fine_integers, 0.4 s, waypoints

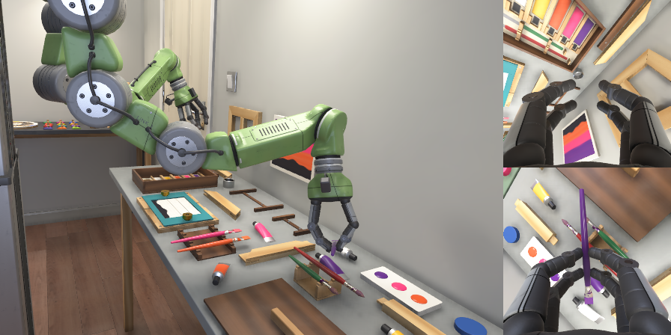R 507 -423 93, -7 -34 -94, -70 68 -20, 5, tips 18 -12 146, 18 9 146, -18 10 146, -18 -12 146. L 506 354 229, 44 -16 -88, 76 60 27, 33, tips 19 24 146, 18 -25 146, -18 -24 147, -18 24 146. Base. Camera 4 -924 419, 49 84 -25, 87 -49 7
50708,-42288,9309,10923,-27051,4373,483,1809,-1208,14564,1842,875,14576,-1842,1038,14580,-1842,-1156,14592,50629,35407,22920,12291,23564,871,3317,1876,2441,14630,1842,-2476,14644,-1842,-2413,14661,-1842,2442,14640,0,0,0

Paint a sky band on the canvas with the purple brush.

45524,-33297,8712,8511,-27876,3104,0,1811,192,13837,1842,-1125,13576,-1842,-1062,13580,-1842,1063,13454,50621,35379,22939,12285,23562,868,3371,1848,2512,14640,1842,-2480,14650,-1842,-2443,14668,-1842,2482,14632,0,-1,-1
